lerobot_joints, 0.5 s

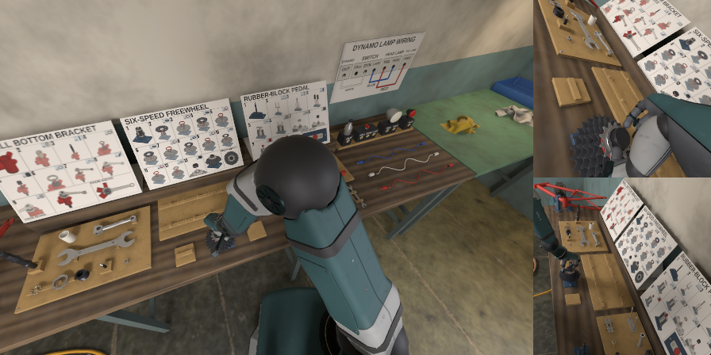R joints -53 30 129 -17 -2, 333 390 80, 2 -1 -100, 57 82 0, 21, tips 16 21 107, 17 72 107, 6 44 65. Torso joints 669. Base. Camera 17 181 796, 64 7 -77, 10 -99 0
{"j1.pos": -53.3, "j2.pos": 30.1, "j3.pos": 129.4, "j4.pos": -16.8, "j5.pos": -2.2, "grip.pos": 22, "thumb_x.pos": 16.3, "thumb_y.pos": 21.4, "thumb_z.pos": 106.8, "index_x.pos": 17.4, "index_y.pos": 71.5, "index_z.pos": 107.1, "middle_x.pos": 6.3, "middle_y.pos": 44.2, "middle_z.pos": 64.6, "t1.pos": 668.6, "forward.pos": 0.0, "left.pos": 0.0, "turn_left.pos": 0.0}

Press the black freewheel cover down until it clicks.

{"j1.pos": -53.2, "j2.pos": 28.9, "j3.pos": 129.5, "j4.pos": -15.4, "j5.pos": -0.6, "grip.pos": 24, "thumb_x.pos": 16.3, "thumb_y.pos": 19.9, "thumb_z.pos": 106.2, "index_x.pos": 16.8, "index_y.pos": 73.9, "index_z.pos": 107.1, "middle_x.pos": 6.3, "middle_y.pos": 43.3, "middle_z.pos": 73.4, "t1.pos": 668.7, "forward.pos": 0.0, "left.pos": 0.0, "turn_left.pos": 0.0}
